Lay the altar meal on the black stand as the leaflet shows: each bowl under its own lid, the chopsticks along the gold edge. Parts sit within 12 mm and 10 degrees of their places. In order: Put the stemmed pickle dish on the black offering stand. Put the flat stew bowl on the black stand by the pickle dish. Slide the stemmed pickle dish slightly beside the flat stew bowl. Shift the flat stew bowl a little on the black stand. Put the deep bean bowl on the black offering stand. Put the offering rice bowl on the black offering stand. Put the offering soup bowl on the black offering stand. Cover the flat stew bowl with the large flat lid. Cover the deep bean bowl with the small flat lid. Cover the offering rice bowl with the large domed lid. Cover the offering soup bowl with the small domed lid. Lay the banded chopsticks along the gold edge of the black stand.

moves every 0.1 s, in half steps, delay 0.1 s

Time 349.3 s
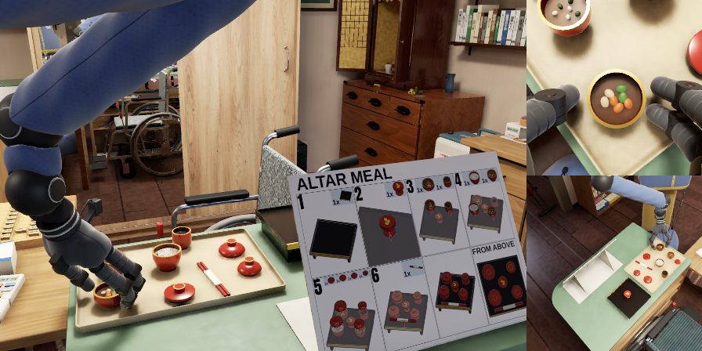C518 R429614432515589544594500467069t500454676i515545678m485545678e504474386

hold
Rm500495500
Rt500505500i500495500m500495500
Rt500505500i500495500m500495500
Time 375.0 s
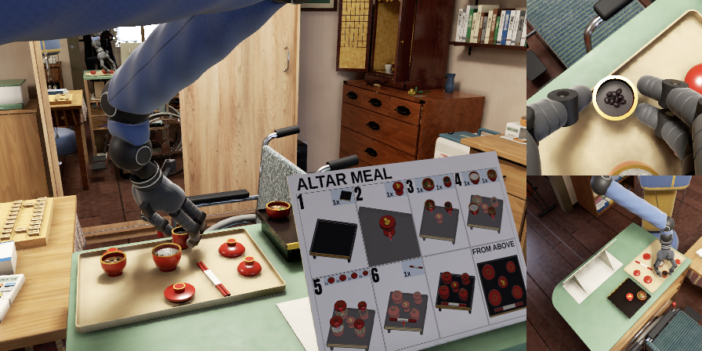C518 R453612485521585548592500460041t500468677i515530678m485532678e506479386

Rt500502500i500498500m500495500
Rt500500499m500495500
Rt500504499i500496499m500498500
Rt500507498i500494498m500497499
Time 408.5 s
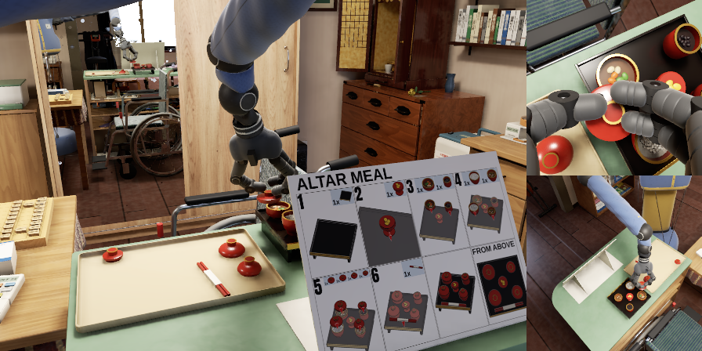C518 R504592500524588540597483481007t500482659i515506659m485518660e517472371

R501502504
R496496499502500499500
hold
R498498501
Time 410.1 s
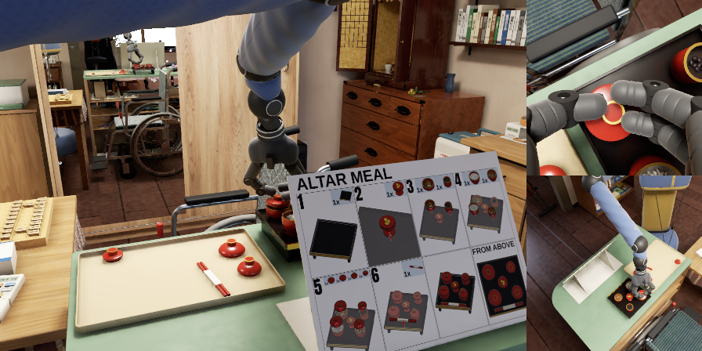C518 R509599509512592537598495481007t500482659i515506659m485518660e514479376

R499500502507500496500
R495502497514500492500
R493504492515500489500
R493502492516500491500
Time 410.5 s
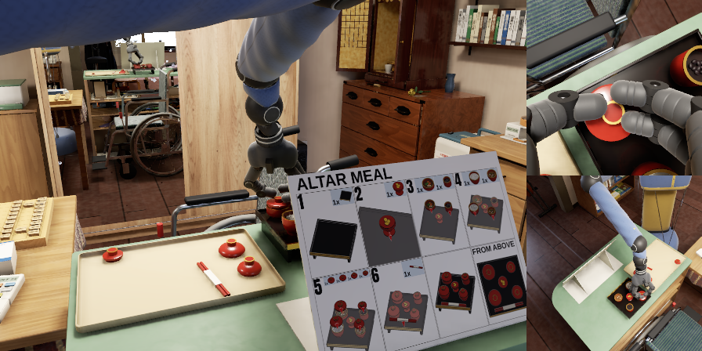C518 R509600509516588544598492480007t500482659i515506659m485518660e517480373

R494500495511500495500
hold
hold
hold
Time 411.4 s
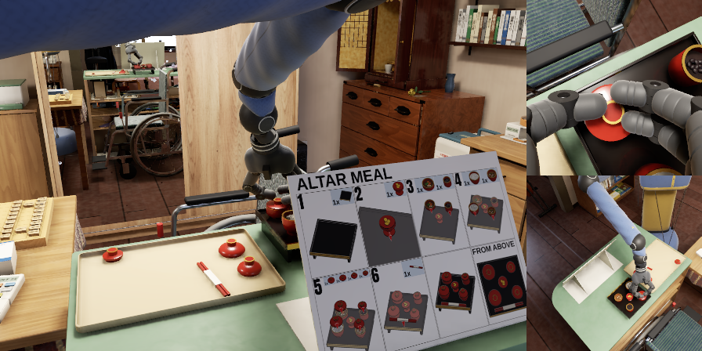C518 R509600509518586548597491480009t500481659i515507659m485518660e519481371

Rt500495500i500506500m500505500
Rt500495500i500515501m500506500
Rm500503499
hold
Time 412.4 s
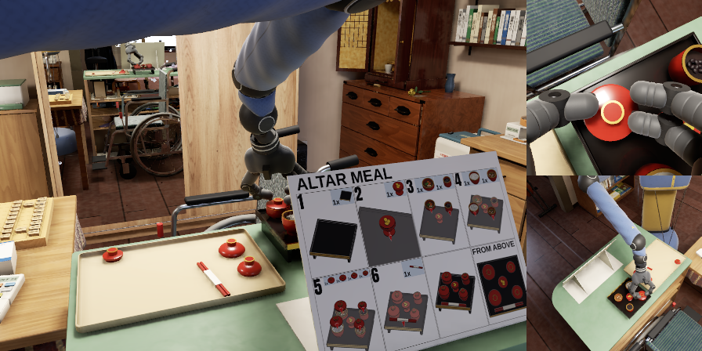C518 R509600509518586548597491480027t500474659i515523660m485524660e519480371

R458464486499496498500
R425480474499494498500
R405494468499490498500
R397504464499486498500
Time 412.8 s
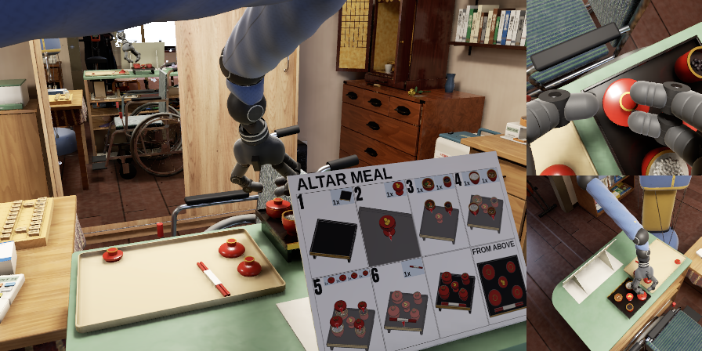C518 R498594505518585549598490483026t500475659i515523660m485524660e519476370

R395510463499482498500e494498508
R395512463498480499500e489496514
R395514463497480497500
R397514464497478497500
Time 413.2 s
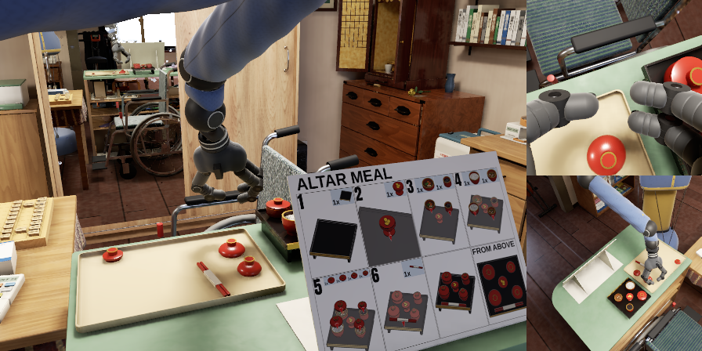C518 R476597497513585550599487496026t500475659i515523660m485524660e517474372

R397516464497478497500
R395516463497478497500
R395516463499478498500
R397516464499478498500e482504524
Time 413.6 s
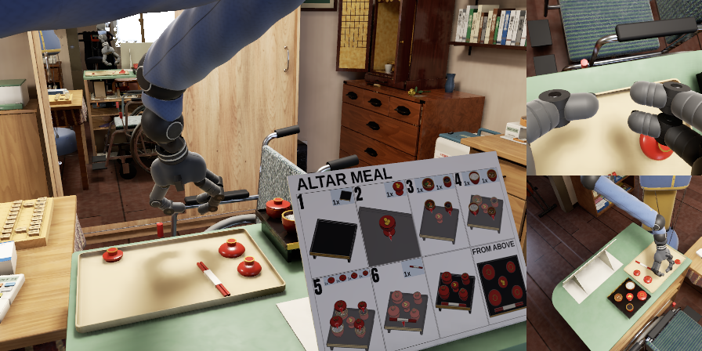C518 R454600489507586551598484512026t500475659i515523660m485524660e513475376

R397516464497478497500
R397514464497480497500
R402512465498482499500
R410510466499486498500
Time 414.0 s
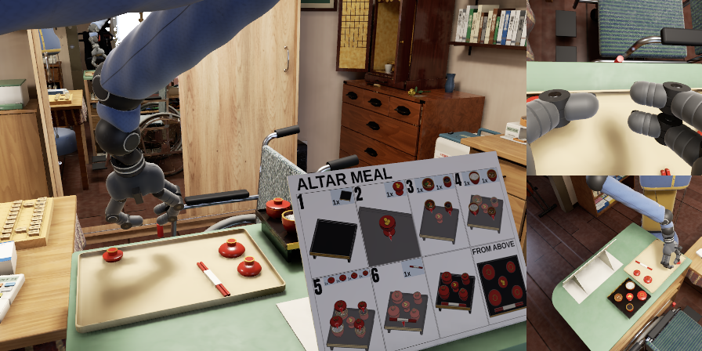C518 R432604481502586551595482527026t500475659i515523660m485524660e507475384

R427506474499490498500
R444502481500492500500
R468498491
hold
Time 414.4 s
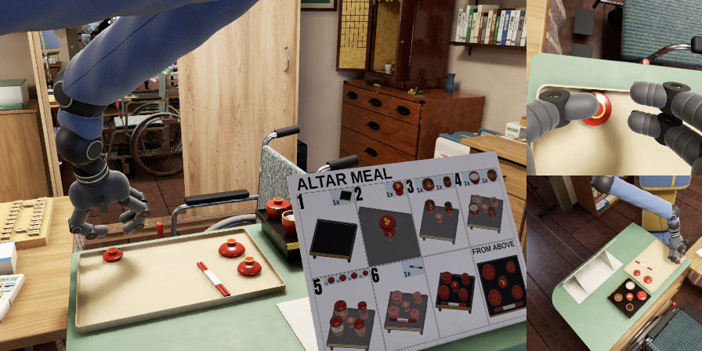C518 R418606476499586551592481534026t500475659i515523660m485524660e502476389

hold
hold
R496514501498500499500
R496530501
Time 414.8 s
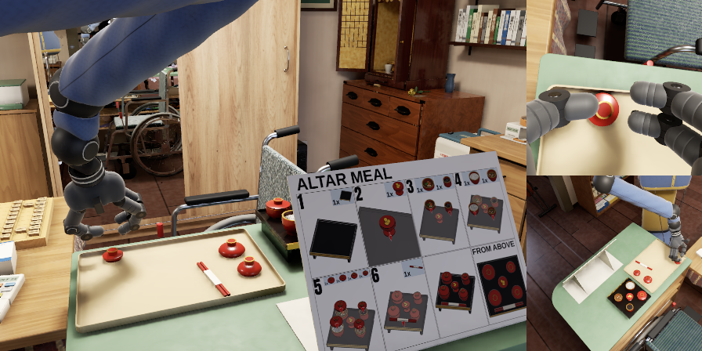C518 R418606476498586550592482534026t500475659i515523660m485524660e502477389

R496536499
R498536499e501526504
R498530499500500500500
R498522499
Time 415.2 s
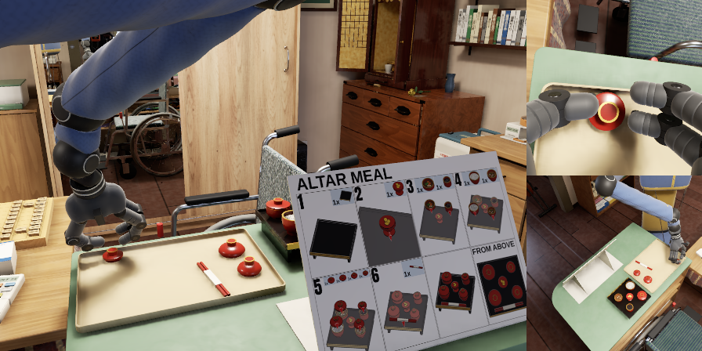C518 R417614476499587549592482535026t500475659i515523660m485524660e501482391

hold
R497502497
hold
R498498499
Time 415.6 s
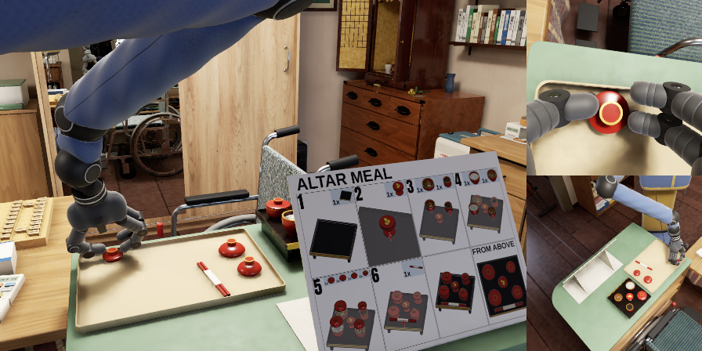C518 R417617476499587549592482535026t500475659i515523660m485524660e501483391

Rt500505500i500496501m500495500
Rt500506500
Ri500495500m500494499
Rt500504500i500495500m500494500
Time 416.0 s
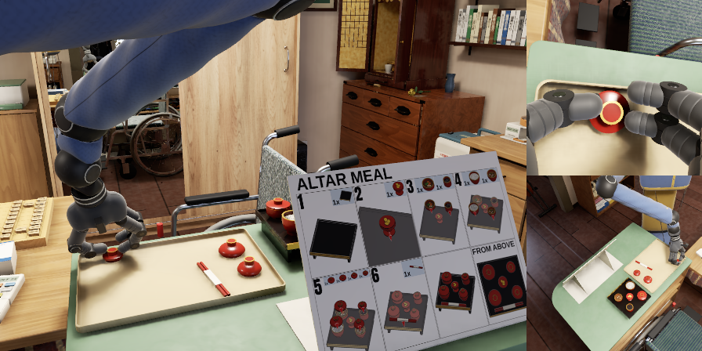C518 R417617476499587549592482535017t500480659i515519660m485519660e501483391

Ri500495500m500495500
Rt500498499i500495500m500500499
Ri500495500m500501499
Ri500495500
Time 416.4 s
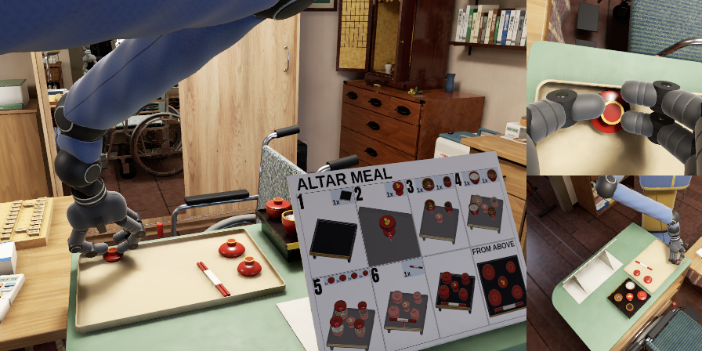C518 R417617476499587549592482535014t500479659i515514660m485518660e501483391

Ri500495500
Ri500495500
Rt500503500i500499499m500499500
Rt500505499i500499498m500497499
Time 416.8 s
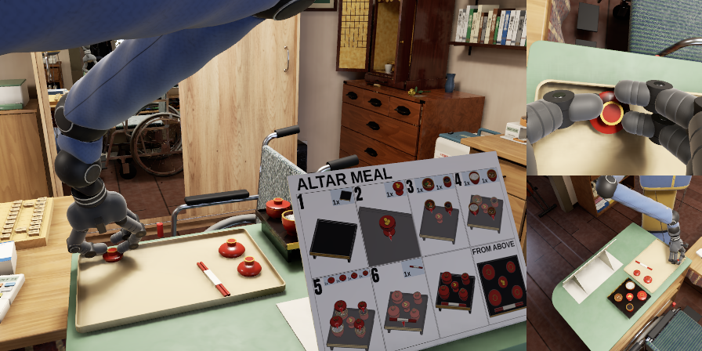C518 R417617476499587549592482535012t500479658i515509660m485518660e501483391

Rt500506500i500498500m500495500
Rt500501500i500500501m500500501
Rt500501499i500499500m500499499
Rt500502498i500499499m500498498
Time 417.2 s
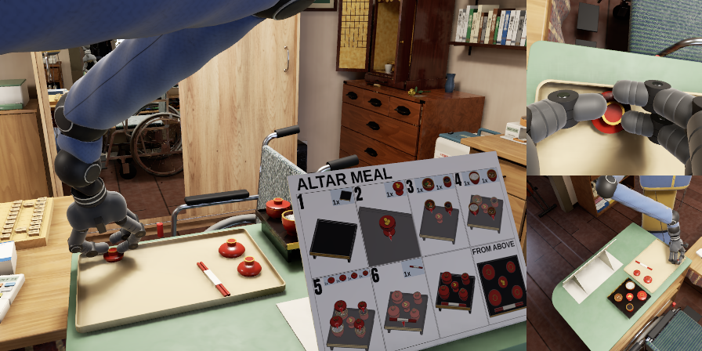C518 R417616476499587549592482535009t500481659i515508660m485518661e501483391

Rt500504498i500497499m500496498
hold
Rt500503499
hold
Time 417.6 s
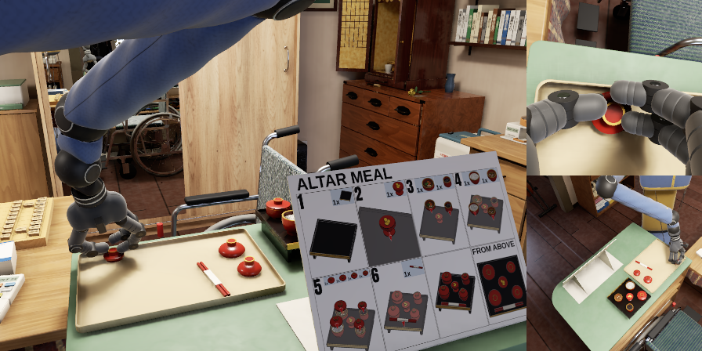C518 R417617476499587549592482535007t500482658i515505659m485518660e501483391

hold
R500478500
R507458502
R535452510500504500500
R564456518500506500500
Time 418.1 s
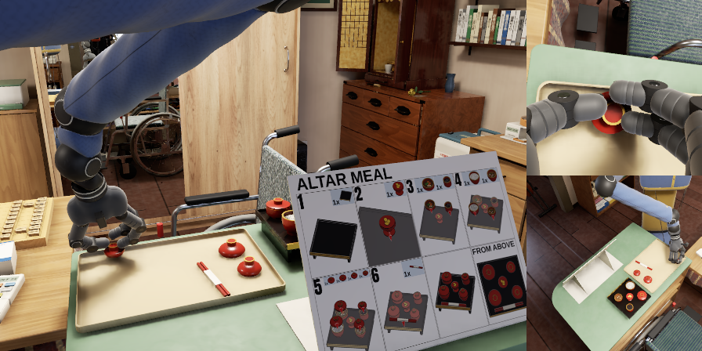C518 R419611476499587550592482534007t500482659i515505659m485517660e503479388

R585460525500510500500
R594464528500512500500
R599468531500514500500e528482462
R599470531500516500500
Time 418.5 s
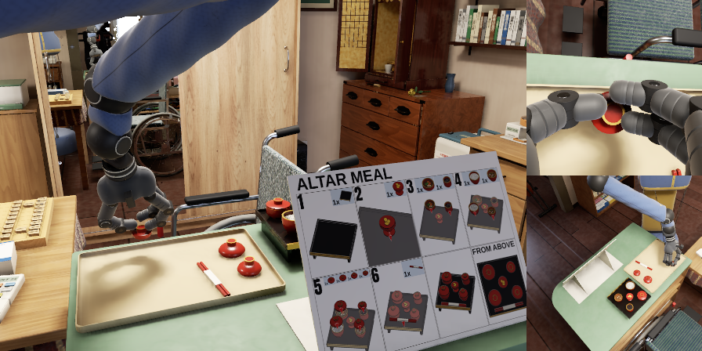C518 R438603482502587550595482527007t500482659i515505659m485517660e511474379

R597470529499518498500
R599470529499520498500
R599472529499520498500
R600476528500520500500
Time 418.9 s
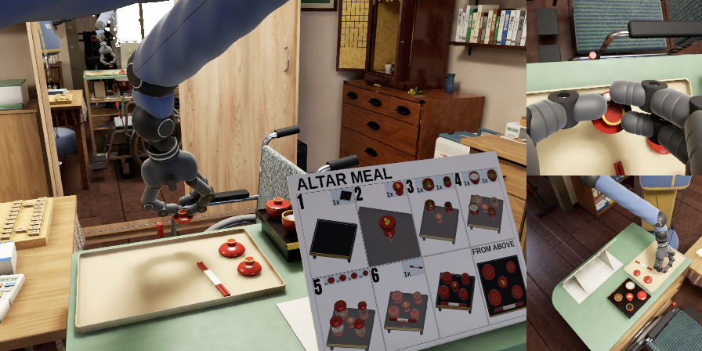C518 R460598489509587548597482514007t500482659i515505659m485517660e515471373

R601476530502520499500
R599476531501520498500
R599476531499520498500
R599478531499520498500e500500500
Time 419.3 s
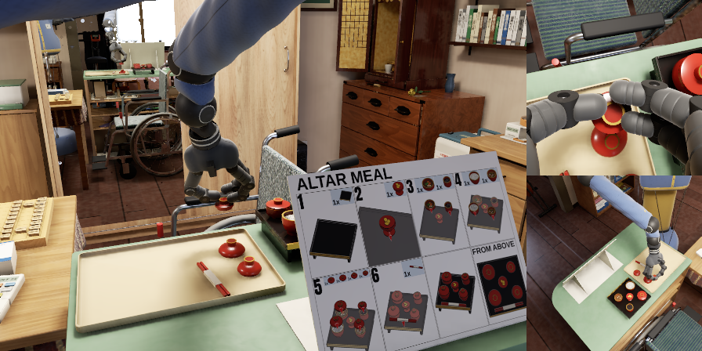C518 R483593496516587547598483500007t500482659i515505659m485517660e517471370

R601478530501520498500e499500502
R599478531501520498500
R601480530501518498500
R599484529501516498500
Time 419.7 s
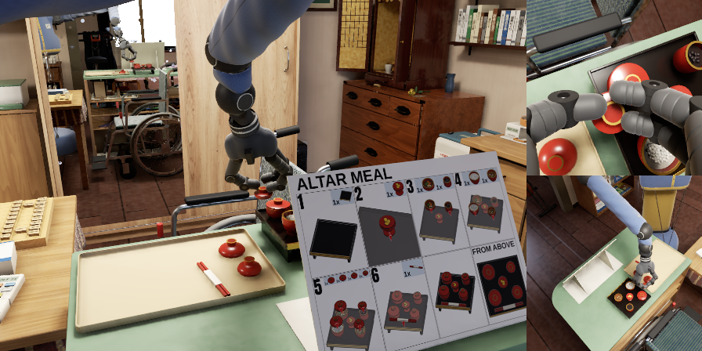C518 R505589503522587544597483485007t500482659i515505659m485517660e517471370

R594488528499516498500
R587492526500514500500
R567502520502510499500
R545510511501506498500
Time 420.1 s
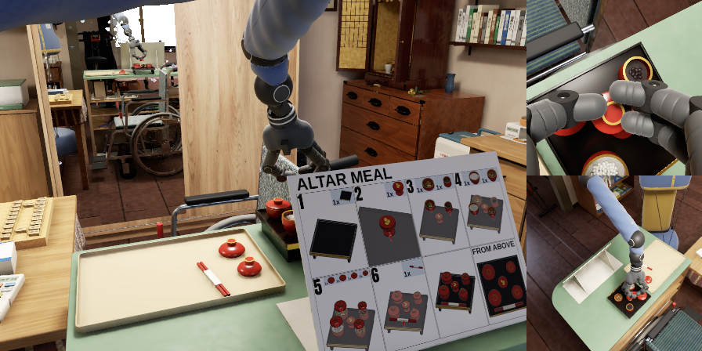C518 R526588509526588541595483475007t500482659i515505659m485517660e516474373

R521506506
hold
hold
hold
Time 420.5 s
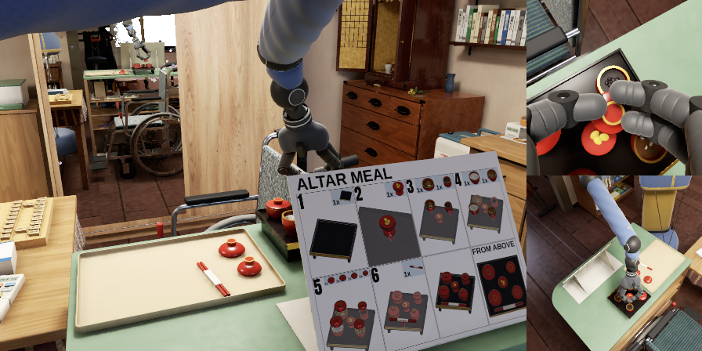C518 R530590510528587540595482473007t500482659i515505659m485517660e516475374

R503500511497500505500
R511502522495500510500
R512504526493500512500
R513504523491500513500
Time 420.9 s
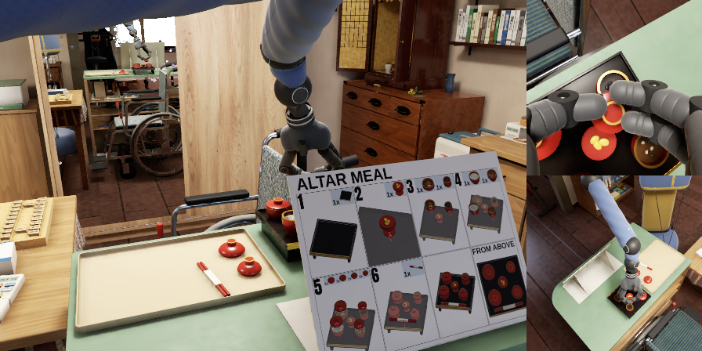C518 R532590513523589538596486474007t500482659i515505659m485517660e513478378

R510504520493500511500
R507504517495502510500
R503508511496502507500
R504510505497500505500
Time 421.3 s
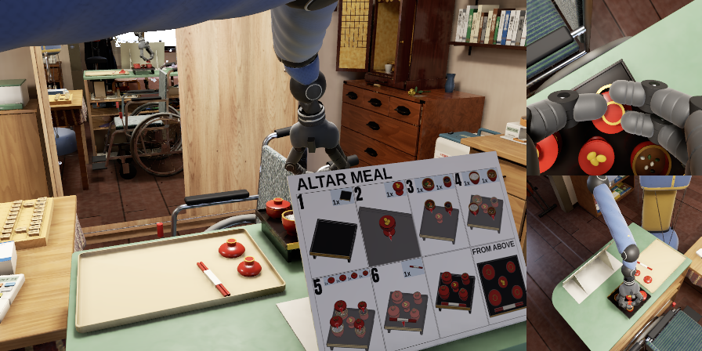C518 R534593518515593533596493474007t500482659i515505659m485517660e508482384

R501512502
R500508500498500501500
R501504504t500504498m500496499
R502502506
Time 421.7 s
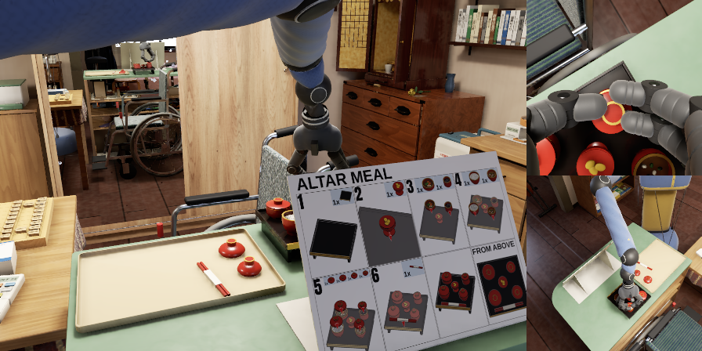C518 R535595519514594532596495474007t500482659i515505659m485517660e506484387

R499502502507500494500
R495502497512500490500
R496500493515500489500
R493502492517500488500
